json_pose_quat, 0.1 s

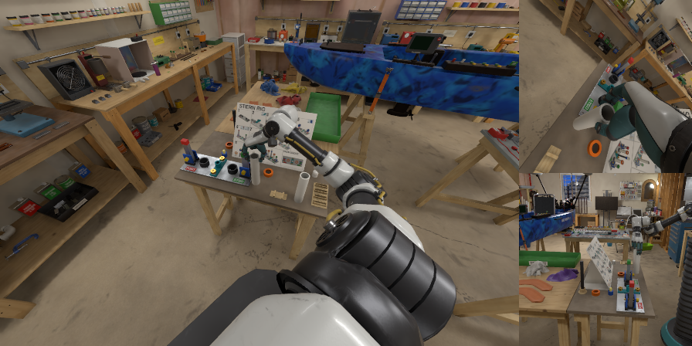R 468 -397 1059, 2 -2 -100, 83 55 1, 33, tips 15 22 124, 24 70 125, 7 70 125, -10 42 56, -22 41 52. Base. Head -41 47. Camera 51 -59 1546, 51 -45 -73, -66 -75 0
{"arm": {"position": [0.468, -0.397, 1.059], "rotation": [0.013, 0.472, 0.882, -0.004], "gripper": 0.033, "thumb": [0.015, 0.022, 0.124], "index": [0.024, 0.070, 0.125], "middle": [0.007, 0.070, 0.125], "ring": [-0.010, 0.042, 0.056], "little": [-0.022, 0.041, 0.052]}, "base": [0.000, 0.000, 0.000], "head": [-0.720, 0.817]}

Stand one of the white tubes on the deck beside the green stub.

{"arm": {"position": [0.506, -0.372, 1.098], "rotation": [0.040, 0.444, 0.895, 0.002], "gripper": 0.018, "thumb": [0.017, 0.038, 0.121], "index": [0.023, 0.061, 0.123], "middle": [0.006, 0.062, 0.122], "little": [-0.021, 0.041, 0.051]}, "head": [-0.717, 0.818]}
